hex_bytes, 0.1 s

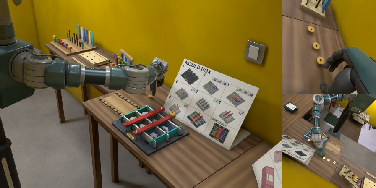R 82 750 1335, 0 100 0, -2 0 100, 32, tips 15 23 124, 24 70 125, 6 70 125, -10 40 66, -21 39 60. Base. Camera 833, 1 50 87, 100 -2 0

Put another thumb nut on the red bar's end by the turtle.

80781F7D47FD80380DA837FF7F480080081380780180E804800800800800800800800800800
